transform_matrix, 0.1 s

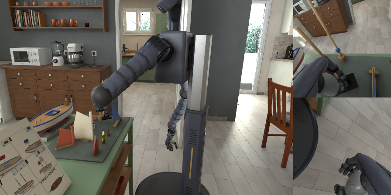R 89 -339 417, -56 -15 -81, 83 -6 -56, 31, tips 15 24 124, 21 70 125, 4 70 125, -12 70 122, -28 73 110. L 453 95 820, -16 -19 -97, -77 64 0, 0, tips 14 -38 124, 16 -56 125, 6 -44 66, -10 -40 58, -21 -40 53. Base. Camera -252 1135 1286, 36 -89 -27, -93 -38 1
right matrix: -0.040 0.827 -0.561 0.089 0.986 -0.057 -0.154 -0.339 -0.160 -0.559 -0.813 0.417; gripper: 0.031; thumb: 0.015 0.024 0.124; index: 0.021 0.070 0.125; middle: 0.004 0.070 0.125; ring: -0.012 0.070 0.122; little: -0.028 0.073 0.110
left matrix: -0.617 -0.770 -0.164 0.453 -0.745 0.638 -0.194 0.095 0.254 0.002 -0.967 0.820; gripper: 0.000; thumb: 0.014 -0.038 0.124; index: 0.016 -0.056 0.125; middle: 0.006 -0.044 0.066; ring: -0.010 -0.040 0.058; little: -0.021 -0.040 0.053
base: 0.000 0.000 0.000

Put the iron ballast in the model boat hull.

right ring: -0.012 0.071 0.122; little: -0.027 0.073 0.110
left matrix: -0.617 -0.769 -0.165 0.453 -0.744 0.639 -0.194 0.095 0.255 0.003 -0.967 0.821; thumb: 0.017 -0.050 0.121; index: 0.018 -0.046 0.122; middle: 0.006 -0.044 0.063; ring: -0.009 -0.041 0.057; little: -0.021 -0.041 0.051
